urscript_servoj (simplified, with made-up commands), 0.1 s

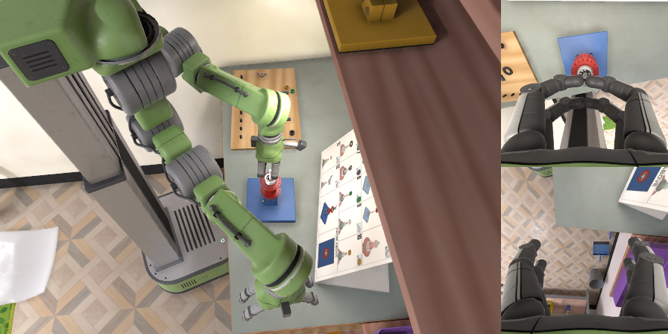R joints 75 -8 86 39 110 159 45, 192 -621 263, 0 0 -100, 98 -18 0, 126, tips 18 -74 147, 18 74 147, -18 74 147, -18 -74 147. L joints -63 20 69 9 41 -120 162, 324 -278 202, 0 0 -100, -53 -85 0, 1, tips 18 8 130, 18 -9 130, -18 -6 130, -18 7 130. Torso joints 792. Base. Camera 110 -768 1062, 16 51 -85, 92 -38 -5
right: servoj([1.3134, -0.1429, 1.4971, 0.6843, 1.9180, 2.7805, 0.7917])
right: rq_move(0)
right: set_thumb([0.018, -0.074, 0.147])
right: set_index([0.018, 0.074, 0.147])
right: set_middle([-0.018, 0.074, 0.147])
right: set_ring([-0.018, -0.074, 0.147])
left: servoj([-1.0963, 0.3424, 1.1988, 0.1593, 0.7186, -2.1010, 2.8272])
left: rq_move(253)
left: set_thumb([0.018, 0.008, 0.130])
left: set_index([0.018, -0.009, 0.130])
left: set_middle([-0.018, -0.006, 0.130])
left: set_ring([-0.018, 0.007, 0.130])
set_torso([0.792])
set_base([0.000, 0.000, 0.0000])

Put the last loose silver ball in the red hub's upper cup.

right: servoj([1.3136, -0.1427, 1.5232, 0.6548, 1.9271, 2.7706, 0.8005])
left: servoj([-1.0970, 0.3262, 1.1425, 0.2393, 0.7203, -2.1085, 2.5799])
left: rq_move(255)
left: set_thumb([0.018, 0.007, 0.129])
left: set_index([0.018, -0.006, 0.129])
left: set_middle([-0.018, -0.005, 0.129])
left: set_ring([-0.018, 0.006, 0.129])
set_torso([0.788])
set_base([0.000, 0.000, 0.0002])
